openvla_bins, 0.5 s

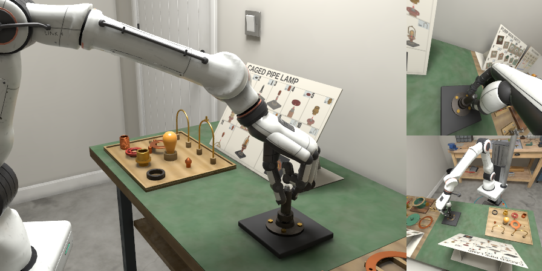R 182 126 966, 1 94 35, 99 4 -11, 0, tips 9 53 176, 35 79 179, 9 63 99, -14 59 89, -31 58 80. Camera 554, -1 -94 -35

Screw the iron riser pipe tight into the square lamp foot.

128 128 128 128 128 128 0 133 129 127 123 129 128 128 128 128 128 128 128 128 128 128
